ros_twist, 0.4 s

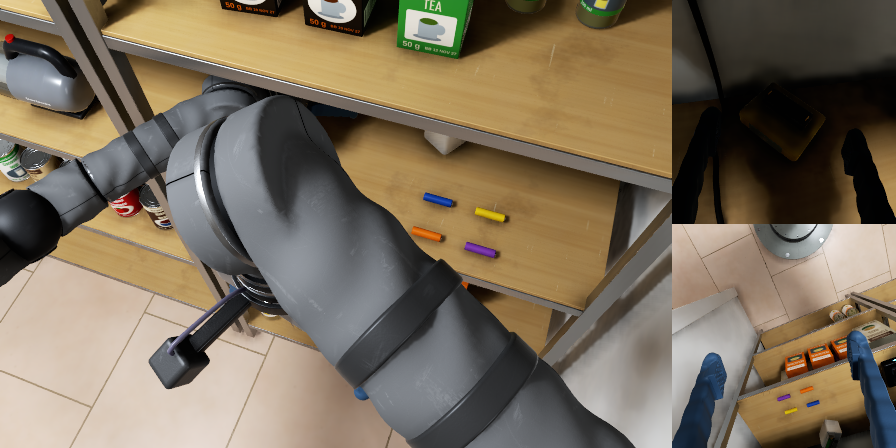R 395 -130 1207, 0 0 -100, 0 100 0, 124. L 869 190 893, 80 -11 -59, -13 -99 0, 124. Camera 280 -268 1722, 39 30 -87, 55 -83 -4

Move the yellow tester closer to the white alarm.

right_twist: {linear: {x: 0.000, y: 0.000, z: 0.000}, angular: {x: 0.00, y: 0.00, z: 0.00}}
right_gripper: {position: 0.124}
left_twist: {linear: {x: 0.012, y: -0.003, z: -0.016}, angular: {x: 0.00, y: 0.00, z: 0.00}}
left_gripper: {position: 0.124}
